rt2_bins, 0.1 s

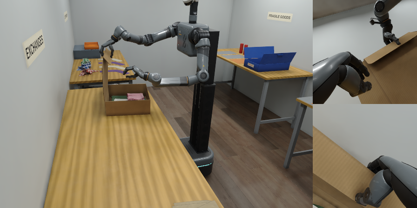R 746 -47 427, 6 0 -100, 99 -14 6, 40, tips 17 13 123, 26 69 124, 6 71 124, -14 68 121. L 635 214 344, 81 -40 -42, -38 18 -91, 14, tips 17 -32 123, 25 -62 125, 6 -62 125, -14 -63 121. Base. Camera 899 1868 860, -26 -87 -41, -96 28 1

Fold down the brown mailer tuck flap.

0 126 128 132 128 129 128 136 128 126 128 128 132 128 128 132 128 128 131 128 128 128 128 128 128 128 219 128 128 128 128 128 128 128 128 128 128 128 128 128 128 128
